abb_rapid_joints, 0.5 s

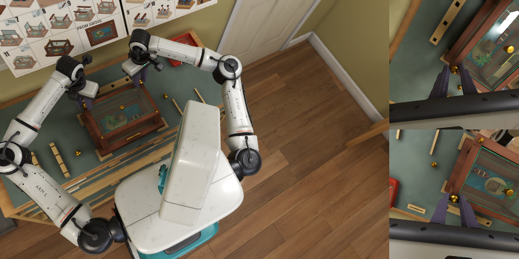R joints 100 20 -92 74 -81 94 -145, 534 -97 168, 0 0 -100, -33 94 0, 26. L joints 97 27 -87 82 -84 97 15, 518 133 168, 0 0 -100, -65 -76 0, 26. Torso joints 385. Base. Camera -20 146 1237, 24 -30 -92, -45 -87 17
T_ROB_R: MoveAbsJ [100.1,20.0,-91.7,74.2,-81.3,94.4,-145.0], vmax, fine, tool0;
T_ROB_R: g_MoveTo 26.5;
T_ROB_L: MoveAbsJ [97.3,27.3,-86.8,82.1,-84.4,97.4,14.9], vmax, fine, tool0;
T_ROB_L: g_MoveTo 25.6;
Set_torso [384.7];
Set_base [0.0,0.0,0.0];

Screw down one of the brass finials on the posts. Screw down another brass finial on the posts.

T_ROB_R: MoveAbsJ [100.1,20.0,-91.6,74.2,-81.3,94.4,-145.3], vmax, fine, tool0;
T_ROB_R: g_MoveTo 0.5;
T_ROB_L: g_MoveTo 0.0;
